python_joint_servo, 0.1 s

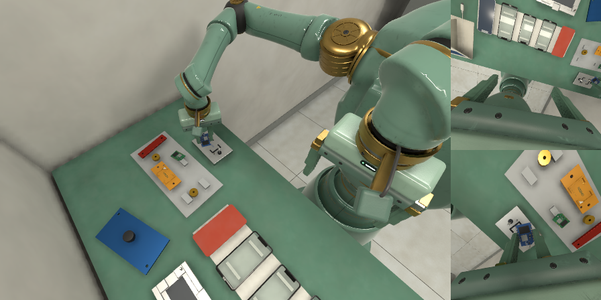R joints 75 88 -71 117 118 -102 -1, 392 -441 94, 0 0 -100, 87 -49 0, 29. L joints 136 3 -94 87 161 -110 118, 409 -52 326, 0 0 -100, 0 -100 0, 110. Torso joints 260. Base. Camera 629 -62 657, -37 -44 -82, -72 69 -5
right.servo_j([1.316, 1.543, -1.235, 2.039, 2.063, -1.778, -0.014])
right.gripper.move(0.029)
left.servo_j([2.372, 0.058, -1.642, 1.514, 2.802, -1.922, 2.058])
left.gripper.move(0.110)
torso.move(0.260)
base.move(0.000, 0.000, 0.000)

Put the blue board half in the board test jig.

right.servo_j([1.264, 1.624, -1.257, 2.099, 2.007, -1.673, -0.422])
right.gripper.move(0.019)
